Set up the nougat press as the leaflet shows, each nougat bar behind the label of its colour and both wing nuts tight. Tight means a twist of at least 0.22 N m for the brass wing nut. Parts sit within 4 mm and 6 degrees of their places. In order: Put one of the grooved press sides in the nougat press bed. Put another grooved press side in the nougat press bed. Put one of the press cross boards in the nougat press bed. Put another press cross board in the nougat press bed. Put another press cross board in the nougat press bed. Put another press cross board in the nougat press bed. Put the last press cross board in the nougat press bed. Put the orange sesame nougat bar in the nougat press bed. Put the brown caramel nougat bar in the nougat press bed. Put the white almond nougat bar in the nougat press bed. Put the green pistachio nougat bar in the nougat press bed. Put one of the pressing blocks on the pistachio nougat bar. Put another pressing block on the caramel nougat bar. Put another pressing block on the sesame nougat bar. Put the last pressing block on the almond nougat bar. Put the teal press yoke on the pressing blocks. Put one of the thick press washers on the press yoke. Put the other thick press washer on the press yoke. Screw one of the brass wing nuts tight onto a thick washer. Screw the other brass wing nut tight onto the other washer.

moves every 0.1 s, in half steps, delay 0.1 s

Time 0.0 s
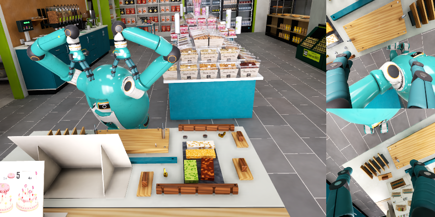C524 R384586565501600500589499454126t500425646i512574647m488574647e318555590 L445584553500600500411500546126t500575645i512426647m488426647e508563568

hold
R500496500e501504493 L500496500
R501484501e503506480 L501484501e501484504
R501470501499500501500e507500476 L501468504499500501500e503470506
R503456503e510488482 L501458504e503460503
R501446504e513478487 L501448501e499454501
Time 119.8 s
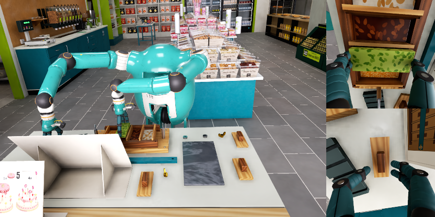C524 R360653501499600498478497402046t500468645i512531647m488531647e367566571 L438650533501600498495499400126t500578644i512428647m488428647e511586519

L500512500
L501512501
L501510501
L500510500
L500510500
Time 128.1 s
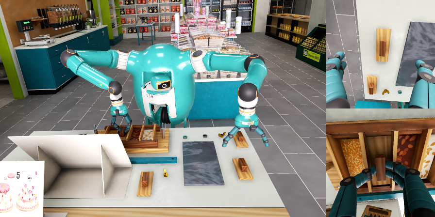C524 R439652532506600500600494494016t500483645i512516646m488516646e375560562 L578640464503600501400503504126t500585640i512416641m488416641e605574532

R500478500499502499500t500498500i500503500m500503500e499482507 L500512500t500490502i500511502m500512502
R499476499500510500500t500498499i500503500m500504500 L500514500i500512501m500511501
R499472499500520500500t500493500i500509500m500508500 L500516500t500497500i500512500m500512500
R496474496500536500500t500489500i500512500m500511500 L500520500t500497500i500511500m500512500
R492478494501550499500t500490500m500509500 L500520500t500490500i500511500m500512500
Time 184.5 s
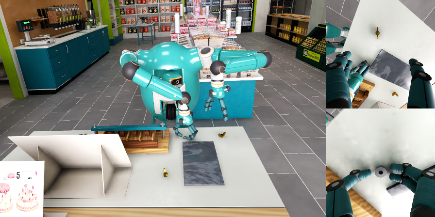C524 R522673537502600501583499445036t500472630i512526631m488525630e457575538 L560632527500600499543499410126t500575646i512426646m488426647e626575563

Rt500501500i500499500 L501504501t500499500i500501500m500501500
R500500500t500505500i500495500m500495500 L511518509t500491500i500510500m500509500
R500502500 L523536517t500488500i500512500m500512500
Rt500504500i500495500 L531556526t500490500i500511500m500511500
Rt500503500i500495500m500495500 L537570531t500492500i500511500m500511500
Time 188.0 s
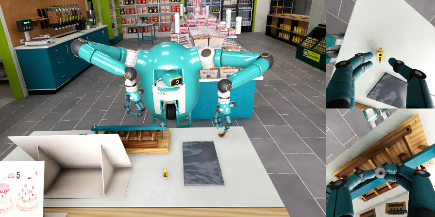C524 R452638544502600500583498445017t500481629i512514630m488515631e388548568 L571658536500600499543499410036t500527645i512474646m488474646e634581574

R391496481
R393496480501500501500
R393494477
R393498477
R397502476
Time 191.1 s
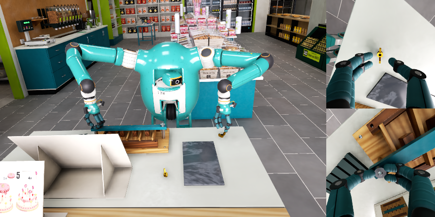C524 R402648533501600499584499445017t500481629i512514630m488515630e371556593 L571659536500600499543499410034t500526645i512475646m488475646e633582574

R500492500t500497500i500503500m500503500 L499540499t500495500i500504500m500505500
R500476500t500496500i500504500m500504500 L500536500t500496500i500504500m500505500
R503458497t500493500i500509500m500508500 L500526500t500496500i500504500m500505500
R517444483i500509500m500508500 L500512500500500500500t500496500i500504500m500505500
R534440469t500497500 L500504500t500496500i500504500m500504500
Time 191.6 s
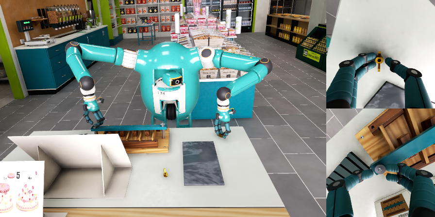C524 R402643533501600499584499445026t500476630i512519631m488520630e370555594 L571668535500600500543500410019t500518645i512481646m488483646e632588572

R550446453 Lt500496500i500504500m500504500
R560456444m500502500e533476439 Lt500496500i500504500m500504500
R561466442 Lt500496500i500504500m500504500
R555478448 Lt500501500i500499500m500504500
R537502466 Lt500498499i500502499m500501499
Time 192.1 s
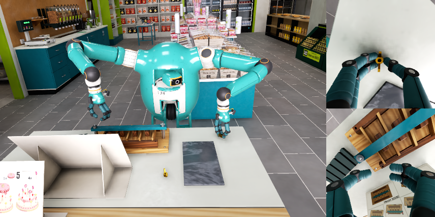C524 R415630521501600500584499445036t500473629i512526631m488526630e378550582 L571668535500600499543499410011t500514646i512485647m488487646e632588572

R518520485500500500500 Lt500493497i500505498m500504498
R506518494 Lt500488495i500509497m500507497
Lt500487495i500509497m500508497
R500500500 L500498503i500509497
L499488501i500509497
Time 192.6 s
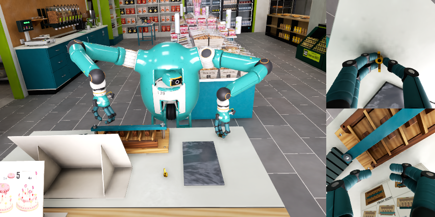C524 R421632516500600500584500445036t500473630i512526631m488526630e381550575 L571668535500600500543499410008t500513645i512486646m488489646e632588572

R500500500 L492470497500502500500
L479454496500504500500i500510496
L452450497500510500500
L422448496500516500500e461502443
L408454493501516499500e445504428
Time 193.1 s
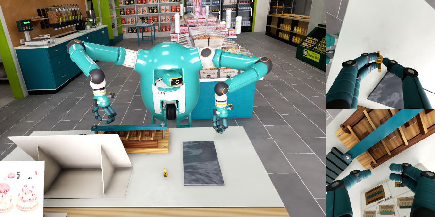C524 R421632516501600500584499445036t500473630i512526631m488526630e381550576 L565660535500600500539499408007t500512644i512486646m488489646e630586569

L404458491501516499500e434512425
L398460491501518501500e425512428
L400464493501518501500
L401464491500518500500
L400466493500518500500
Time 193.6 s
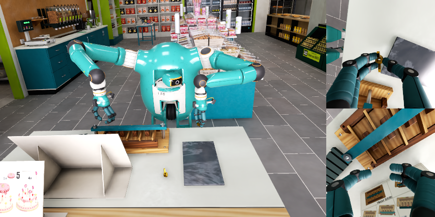C524 R421632516500600500584499445036t500473630i512526631m488526630e381550576 L539648532500600500523500403007t500512644i512486646m488489646e612589549

L398466494500518500500
L400466493499516501500
L400466493499516501500
L400470493500518500500
L401474491500518500500
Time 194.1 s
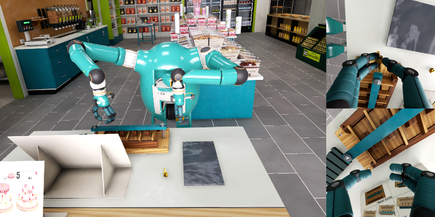C524 R421632516500600500584499445036t500473630i512526631m488526630e381551576 L511638530501600500507500400007t500512644i512486646m488489646e585587535

L411482493499516501500
L436500496499510501500
L465518498500506500500
L484516499
hold
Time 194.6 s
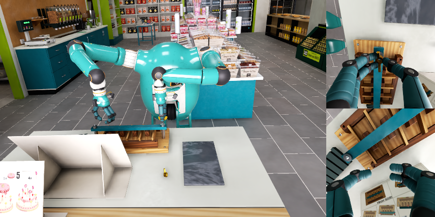C524 R421632516501600500584499445036t500473630i512526631m488526630e381551576 L491636529501600500495500400007t500512644i512486646m488489646e565586532

hold
hold
L503502500501500501500
L501506501506500500500
L503510503508500497500
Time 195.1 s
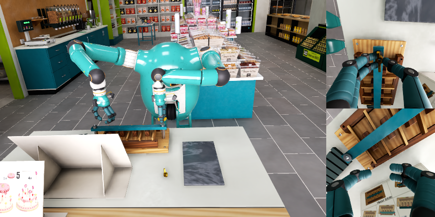C524 R421632516501600500584499445036t500473630i512526631m488526630e381551576 L491637529501600501494501400007t500512644i512486646m488489646e565586532

L503510503506500497500
L501512501
L500512500501500499500
L500508500
L500504500
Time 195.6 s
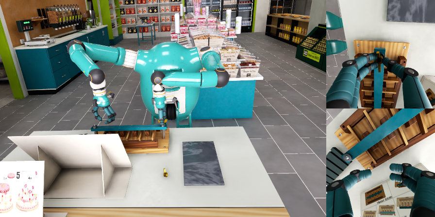C524 R421632516501600500584499445036t500473630i512526631m488526630e381551576 L491640529502600505494505400007t500512644i512486646m488489646e564588532

Lt500494498i500508497m500504499
hold
L500500500t500492497i500509497m500506498
hold
Lt500491496i500510496
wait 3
L500500500500508500500t500494497i500508497m500505498
L500502500500522500500
L500502500500534500500t500493498
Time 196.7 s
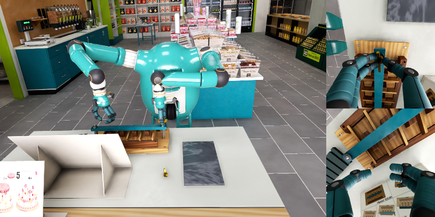C524 R421632516501600500584499445036t500473630i512526631m488526630e381551576 L491640529502600505492505400007t500512645i512486646m488489646e564588532

L500500500500536500500
L500500500500536500500t500491497i500509497m500505498
L499502501500538500500t500492497m500504499
L499502501500538500500
L500502500499538501500t500491496i500510496m500506498
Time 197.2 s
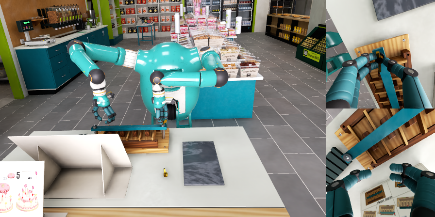C524 R421632516501600500584499445036t500473630i512526631m488526630e381551576 L491640529504600504463505407007t500512645i512486646m488490646e563587532

L500502500499538501500t500490496i500511496
L500500500500536500500m500507497
L499502501500536500500
L499502501500536500500t500492496i500510496m500505498
L501500501500538500500t500493497i500509497m500504499
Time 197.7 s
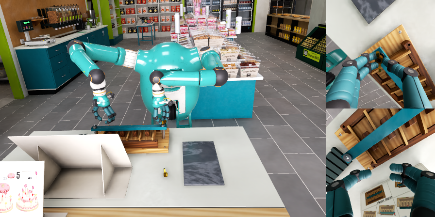C524 R421632516501600500584499445036t500473630i512526631m488526630e381551576 L491640530504600502430504428007t500512645i512486646m488490646e563586532

L501500501500538500500t500492496i500510496m500505498
L500502500500536500500t500493497i500508497m500503499
L500502500500536500500
L500500500500530500500m500504499
L500500500500516500500t500491497i500510496m500505498
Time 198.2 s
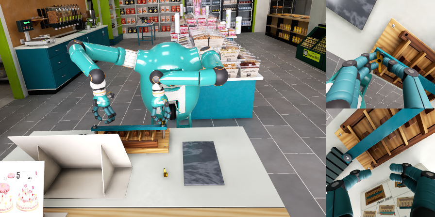C524 R421632516501600500584499445036t500473630i512526631m488526630e381551576 L491640530504600500410504457007t500512645i512486646m488490646e563585532

Lt500493498i500508497m500504499
hold
hold
L504496499500500506500t500496498i500505498m500502499
L507490499503500511500t500499500i500501500m500500499
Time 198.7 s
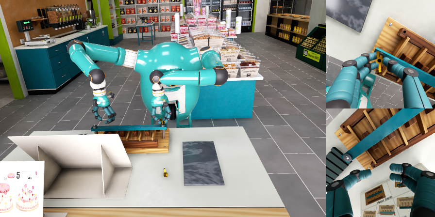C524 R421632516501600500584499445036t500473630i512526631m488526630e381551576 L491640530504600500407503463007t500512645i512486646m488490646e563585532

L507486499t500501500i500499500m500499500
L506484503500500503500t500501499i500497500m500497500
L508490523499504501500t500502499i500495500m500496500
L514498540500510500500t500507499i500492500m500492500
L527500538500514500500t500515500i500485500m500484500
